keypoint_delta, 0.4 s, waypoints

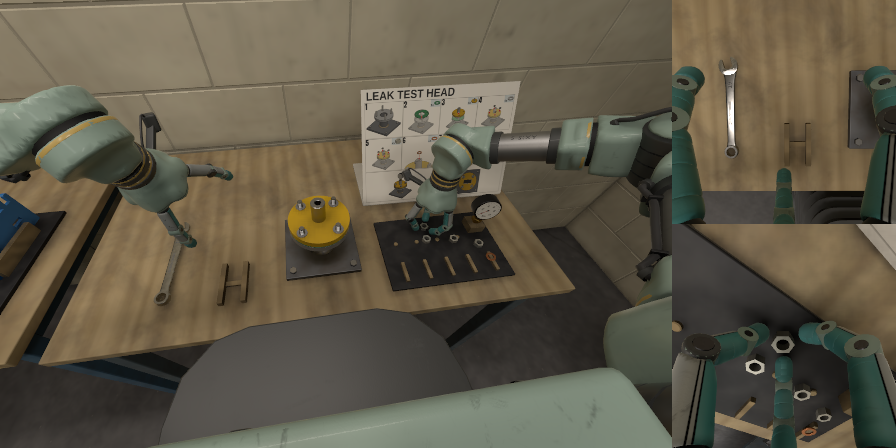R 236 546 428, 0 100 0, 97 0 23, 32, tips 0 -24 147, 21 12 147, -21 12 147. L -277 359 342, -7 88 47, 80 -23 55, 142, tips 0 82 147, 71 -41 147, -71 -41 147. Base. Head -8 52. Camera 1389, 0 79 62, 100 0 0

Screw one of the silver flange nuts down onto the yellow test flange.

R500501499513501505486501499t500507500i493496500m507496500 L500500500496501498503500503t500500500i500500500m501500500 B500500500
